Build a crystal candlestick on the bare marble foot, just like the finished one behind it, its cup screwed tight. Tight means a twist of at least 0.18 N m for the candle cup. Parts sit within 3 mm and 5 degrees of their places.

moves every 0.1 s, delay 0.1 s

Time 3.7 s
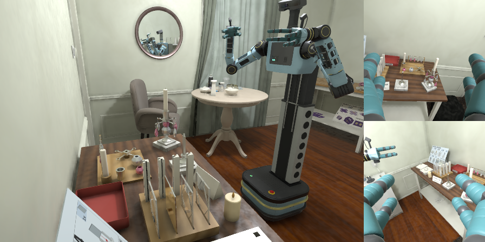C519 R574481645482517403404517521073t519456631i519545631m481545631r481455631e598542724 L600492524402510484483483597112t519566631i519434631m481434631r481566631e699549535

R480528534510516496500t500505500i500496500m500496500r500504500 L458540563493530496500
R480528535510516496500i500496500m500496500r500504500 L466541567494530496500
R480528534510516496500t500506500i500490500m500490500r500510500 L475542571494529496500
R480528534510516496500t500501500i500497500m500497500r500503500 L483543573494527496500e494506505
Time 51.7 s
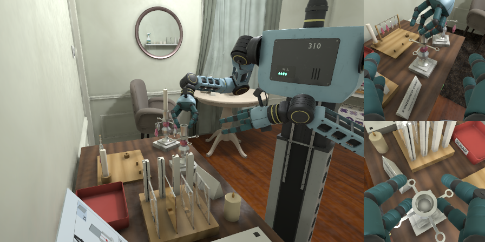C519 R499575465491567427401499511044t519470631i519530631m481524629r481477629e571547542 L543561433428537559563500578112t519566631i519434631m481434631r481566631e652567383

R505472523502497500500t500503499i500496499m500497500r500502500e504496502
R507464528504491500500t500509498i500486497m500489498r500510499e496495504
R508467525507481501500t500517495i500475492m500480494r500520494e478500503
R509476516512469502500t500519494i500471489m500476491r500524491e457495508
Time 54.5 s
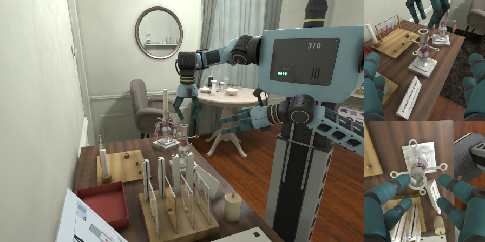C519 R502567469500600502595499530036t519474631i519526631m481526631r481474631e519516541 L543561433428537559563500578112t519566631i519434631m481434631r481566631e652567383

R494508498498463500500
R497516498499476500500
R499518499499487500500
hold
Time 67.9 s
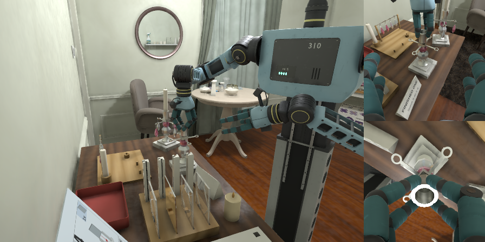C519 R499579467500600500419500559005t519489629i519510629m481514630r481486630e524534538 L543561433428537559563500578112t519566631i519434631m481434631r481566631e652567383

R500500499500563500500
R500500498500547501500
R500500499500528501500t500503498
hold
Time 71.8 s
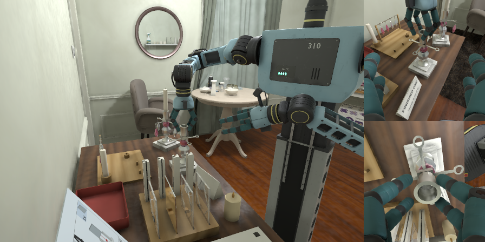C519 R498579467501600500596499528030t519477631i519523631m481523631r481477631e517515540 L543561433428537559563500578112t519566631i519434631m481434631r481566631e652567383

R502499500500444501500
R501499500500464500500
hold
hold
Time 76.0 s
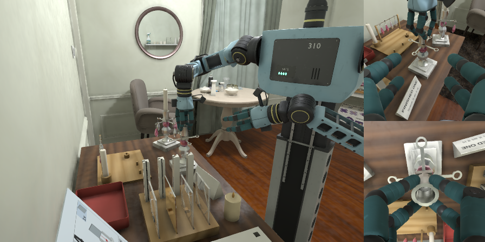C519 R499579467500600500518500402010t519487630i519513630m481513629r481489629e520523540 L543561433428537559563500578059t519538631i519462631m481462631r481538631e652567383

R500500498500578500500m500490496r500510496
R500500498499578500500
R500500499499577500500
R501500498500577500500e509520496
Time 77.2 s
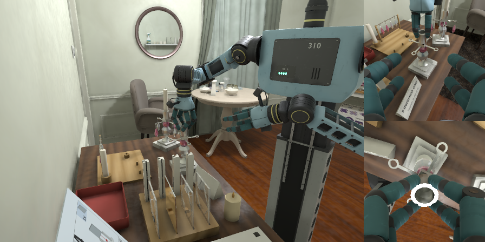C519 R499579467500600500433500574009t519487630i519512629m481512629r481489629e525535538 L543561433428537559563500578059t519538631i519462631m481462631r481538631e652567383

R500500499500546501500
R500500499500528501500
hold
hold
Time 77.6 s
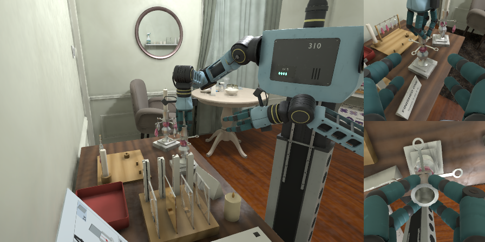C519 R499579467500600500485500599009t519488630i519513630m481512629r481489629e527539536 L543561433428537559563500578059t519538631i519462631m481462631r481538631e652567383

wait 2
R500500499
R500499499t500502499i500495498m500495498r500505498
Rt500495501i500504501m500504501r500495501
R500498499500498500500t500490502i500510502m500510502r500488502
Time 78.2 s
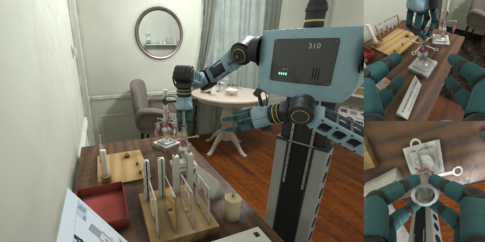C519 R499579467500600500489500599011t519487630i519514630m481514629r481489629e527540536 L543561433428537559563500578059t519538631i519462631m481462631r481538631e652567383

R500499499500490500500t500490502i500510502m500510502r500487502
R500499499500479500500t500492501i500510501m500510502r500488502
R500499499500460500500t500497500i500504500m500506500r500495500
R501499500500442500500m500503500r500499500
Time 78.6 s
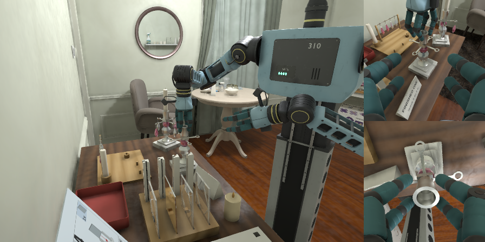C519 R499579467500600500475500597030t519477632i519523631m481523632r481477631e526539536 L543561433428537559563500578059t519538631i519462631m481462631r481538631e652567383

R502499500500430500500m500499500e489475508
R502499500500425500500m500498500
R502499500500424500500
R501499500500424500500
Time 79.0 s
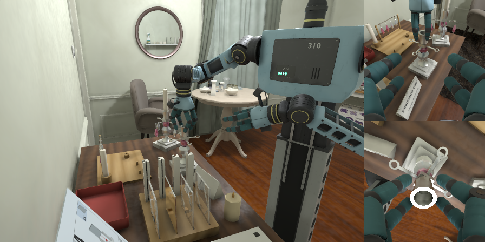C519 R499579467500600500415500553031t519477631i519524631m481524631r481477631e523532538 L543561433428537559563500578059t519538631i519462631m481462631r481538631e652567383

R501499500499424500500
R502499500499423500500e494482503
R502499500500423500500
R502499500500423500500
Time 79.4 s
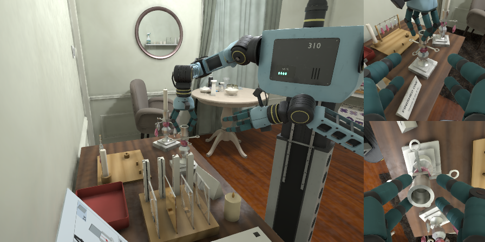C519 R499579467500600500404500471031t519477631i519524631m481524631r481476631e521526540 L543561433428537559563500577059t519538631i519462631m481462631r481538631e652567383

R501499500500424500500
R501499500500424500500
R502499500500424500500
R502499500500423500500e496489501
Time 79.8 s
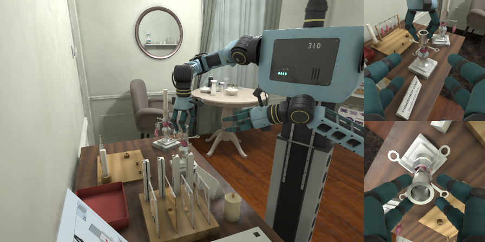C519 R499579467500600500460500408031t519477631i519524631m481523631r481477631e519521540 L543561433428537559563500578059t519538631i519462631m481462631r481538631e652567383

R502500501500423500500
R501499500500423500500
R501499500500424500500
R502499500500424501500e497490500
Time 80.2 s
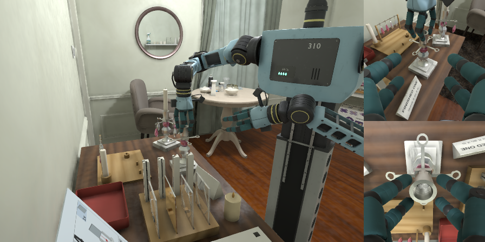C519 R499579467500600500544500410031t519477631i519524631m481523631r481477631e518519540 L543561433428537559563500578059t519538631i519462631m481462631r481538631e652567383

R502499500500423501500
R502499500500423501500
R502499500500423500500
R501499500500424500500
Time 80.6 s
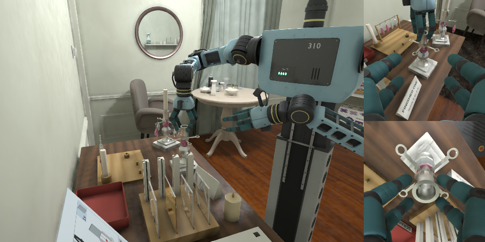C519 R499579467500600500597500475031t519477631i519524631m481523631r481477631e517516540 L543561433428537559563500578059t519538631i519462631m481462631r481538631e652567383

R501500500500424500500
R501500500500425501500
R502499500500433501500
R502499500500444501500
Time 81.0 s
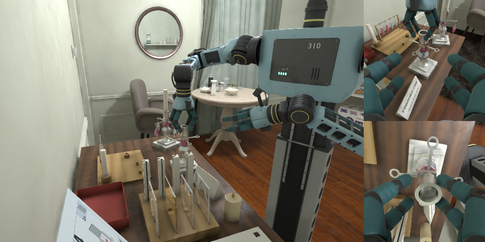C519 R499579467500600500577500564031t519477631i519524631m481523631r481477631e517515540 L543561433428537559563500578059t519538631i519462631m481462631r481538631e652567383

R502499500500464500500
R501499500500481500500
hold
hold
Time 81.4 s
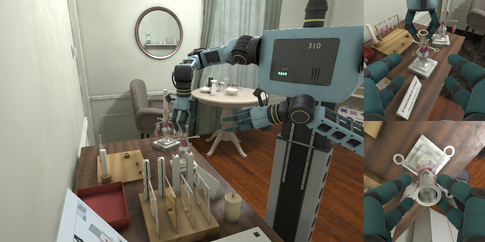C519 R499579467500600500553500585031t519477631i519524631m481523631r481477631e517515540 L543561433428537559563500578059t519538631i519462631m481462631r481538631e652567383

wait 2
R503500500t500506500i500490500m500494500r500505500 L499502501500501500500t500488500i500512500m500512500r500488500
L496504501
Rt500506500i500495500m500494500r500505500 L493507501499502499500t500488500i500512500m500512500r500488500
R502500500500502500500t500506500i500495500m500494500r500505500 L491509501499503499500t500497499i500505499m500505499r500495499
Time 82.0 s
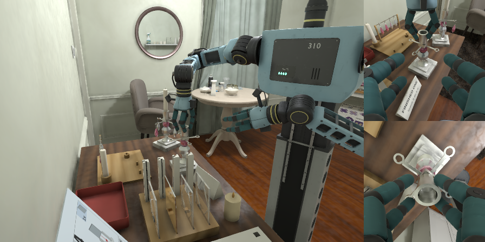C519 R499579467500600500553500585022t519481631i519518631m481520632r481479631e517515540 L542562433429537559564500577044t519530631i519469631m481469631r481531631e651567383

R502501500500510500500m500499500r500505500e500498501 L490510502498504499500t500497500i500503500m500503500r500496500
R503501500500521500500t500501500i500498499m500497499r500501500 L489512502498504499500t500497500i500505499m500505499r500495499
R502501500500540500500t500502498i500493497m500493497r500505498 L487513502498504499500t500498501i500501501m500501501r500499501
R502500499500558500500t500505497i500489495m500488495r500509496 L487513502499504499500t500498500i500505499m500505499r500495499
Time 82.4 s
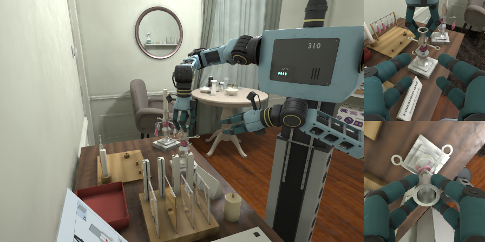C519 R499579467500600500564500577014t519486631i519516631m481518632r481484631e517515540 L538566434432539562567500574031t519524631i519476631m481476631r481523631e646567382

R502500499500570500500t500508496i500487494m500486494r500512495 L486513502499504499500t500501500i500499500m500499500r500501500
R502499498500575500500i500488495m500486494e500501500 L487513502498504498500i500499500m500499500r500501500
R501499498500577500500r500511496 L486513502498504498500
R501499499500577500500m500487495 L486514501498504498500
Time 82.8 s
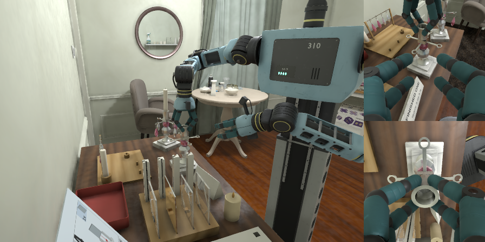C519 R500580467500600500599500513006t519489629i519511629m481514630r481487630e517516541 L533570435435541564570500571031t519524631i519477631m481477631r481523631e640566382

R500499499500578500500 L486514501498504499500
R501499499500578500500 L486514501498504499500
R501499499500578500500m500488496r500511495e500503498 L486513502498504499500
R500499498500577500500r500512495 L486514502498504498500
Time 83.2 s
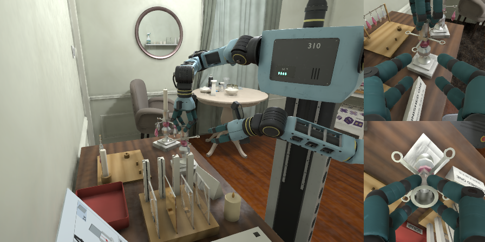C519 R500580467500600500581500441006t519489629i519511629m481513630r481486630e518518541 L529574435439544566573500568032t519524631i519476631m481476631r481524631e636566382

R500499498500577500500m500489496 L486513502498504498500
R500499499500577500500 L487514502498504498500
R500499499500578500500m500489495r500511495 L486513502498504499500
R501499499500578500500 L487513502498504499500
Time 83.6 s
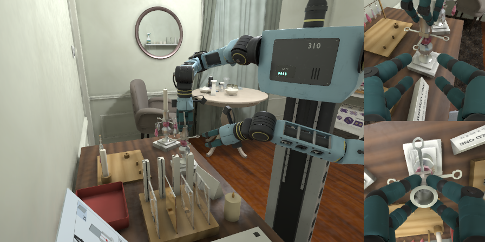C519 R500580467500600500508500400005t519489629i519510629m481513630r481486630e518519540 L524579436443546568577500564032t519524631i519476631m481476631r481524631e629564382

R501499499500578500500 L486513503498504499500
R500499500500577500500e504511499 L487513504499504499500
R500499500500577500500 L487512505499503499500
R500499500500577500500 L489511506499502499500
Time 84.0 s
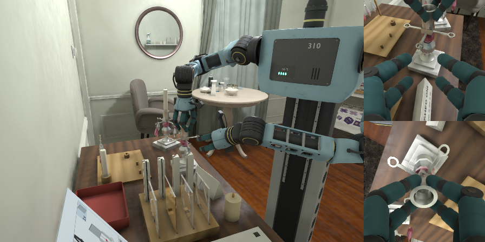C519 R500580466500600500429501429005t519489629i519510629m481513630r481485630e519523540 L519584437447548570580500560032t519524631i519476631m481476631r481524631e623563383

R501499500500578500500 L490510506499502499500
R501499500499577501500 L492509507
R501499499500577501500e509521496 L493508507499501500500
R501499499500577501500 L494507507
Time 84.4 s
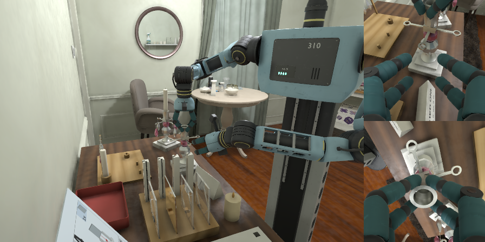C519 R499580467501600500400501508004t519489629i519509629m481513630r481485630e522528539 L515587439450549571581499558032t519524631i519476631m481476631r481524631e618562385

R501498499500577500500e506515495 L494506507
R501499498500575500500e504510497 L495506506
R501499498500567501500 L496505506
R501499498500555501500 L497503505
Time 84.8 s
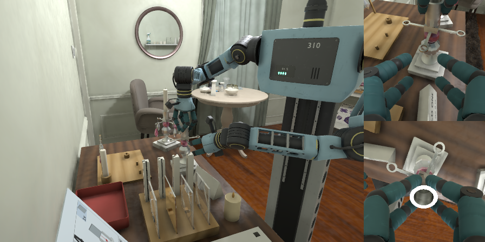C519 R499580467501600500441500581004t519490629i519509629m481513630r481485630e524534538 L513590442450550571582500558032t519524631i519476631m481476631r481524631e616561388

R501499499500536501500 L498502503
hold
R500499499500507500500
hold
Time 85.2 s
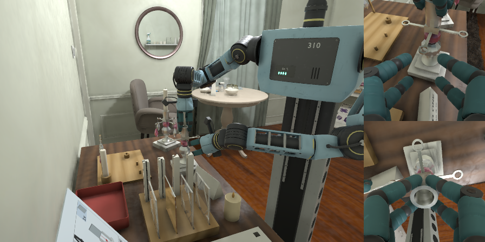C519 R500580467500600500487500599003t519490629i519509629m481513630r481486629e526537537 L511591443450550571582500558032t519524631i519476631m481476631r481524631e614561389

hold
hold
R501498499t499502499i500494497m500490496r500509497 L500500501500501500500
Rt499496501i500502500m500498499r500502499 L499502503
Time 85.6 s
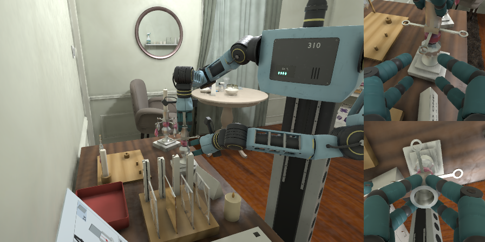C519 R499580467501600500489500599003t519490629i519509629m481513630r481486629e526538537 L511591443450550571582500558032t519524631i519476631m481476631r481524631e614561389

R501497499t499489502i500510502m500506501r500494501 L498503504
R501497499500498501500t500488502i500513502m500509501r500491501 L498503504
R501497499500490501500t500490502i500513502m500509501r500490502e496493503 L498503504
R501498500500478501500t500495501i500508501m500507500r500494501 L498503504
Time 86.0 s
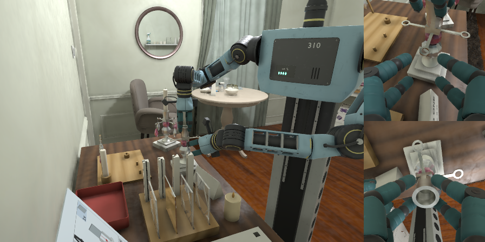C519 R499580466500600500488500599023t519480630i519518631m481520631r481481630e526538537 L510592444450550571582500557032t519524631i519476631m481476631r481524631e613560390

R501499501500459500500i500503500m500505500 L498503505
R502499501500442500500m500501500 L498503505
R502499501500430500500m500499500 L498503505
R502499500500425500500m500498500 L498503504500501500500
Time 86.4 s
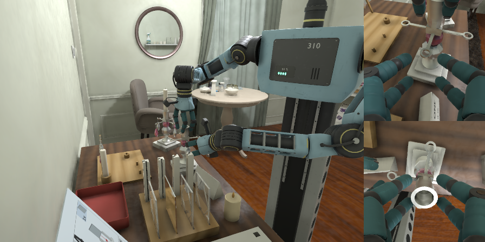C519 R499579466500600500445500583031t519477631i519523631m481525631r481476631e524533538 L509593446451550571582500557032t519524631i519476631m481476631r481524631e612560391

R502499500500423500500m500498500r500501500e491477505 L498502504
R502499500500423500500 L498503504
R501499500500423500500 L498502504
R501499500500423500500 L499502504
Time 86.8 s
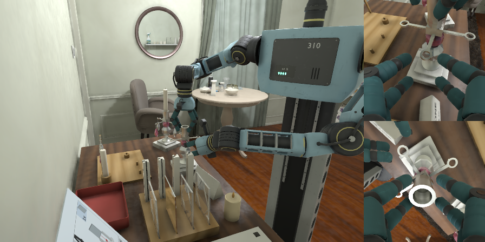C519 R500579467500600500401500513031t519477631i519523631m481523631r481477631e521526540 L508594447451550572583500556032t519524631i519476631m481476631r481524631e610559392

R501499500500423500500 L499501503
R502499500500423500500 L499501503
R502499500500423500500 L499501503
R502500500500423500500e495488501 L499501503e495497498
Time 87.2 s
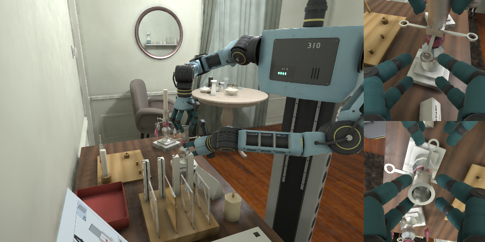C519 R500579467500600500426500433031t519477631i519523631m481523631r481477631e520522540 L507595448451550572583500556032t519524631i519476631m481476631r481524631e609559393

R501500501500423500500 L500501502
R501500501500423500500 L500501502
R501499500500423500500 L500501502
R502499500500423500500 L500501503
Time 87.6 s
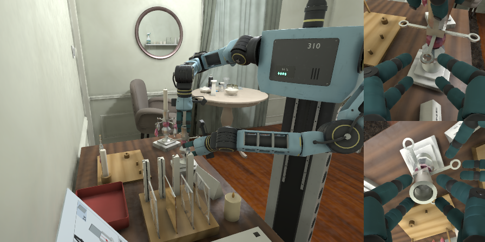C519 R499580467500600500515499401031t519477631i519523631m481523631r481477631e519519541 L506596449451550572583500556032t519524631i519476631m481476631r481524631e608558393

R502499500500423501500e496491498
R502499500500423501500 Lt500495500i500505500m500505500r500495500
R502499500500423501500 Lt500497500i500503500m500503500r500497500
R502499501501423500500 Lt500490497i500516495m500516495r500484495
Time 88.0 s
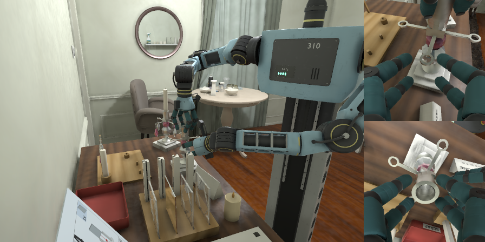C519 R500579467500600500585500447031t519477631i519523631m481523631r481477631e518516541 L506596449451550572583500556027t519521631i519479631m481479631r481521631e607558394

R501499501501423500500 Lt500496500i500504500m500504500r500496500
R501499501500423500500 Lt500497501i500503501m500503501r500497501
R501499500500423500500 Lt500504502i500495502m500500502r500500502
R502499500500425501500 Lt500499500i500502500m500502500r500498500
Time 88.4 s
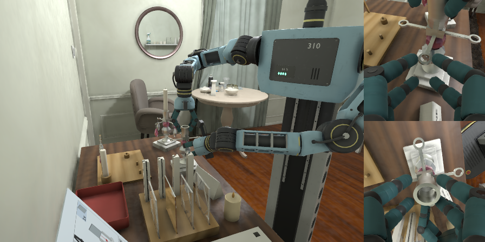C519 R500579467501600500598499520031t519477631i519523631m481523631r481477631e517516540 L506596449451550572583500556017t519517631i519484630m481484630r481516630e607558394

R502499500500433501500 L502499500t500487495i500520492m500519492r500481492
R502499500500444501500 L503499500t500495500i500504500m500502500r500499500
R501499500500463500500 Lt500496499i500506498m500506498r500494498
Lt500487494i500519490m500513493r500486493
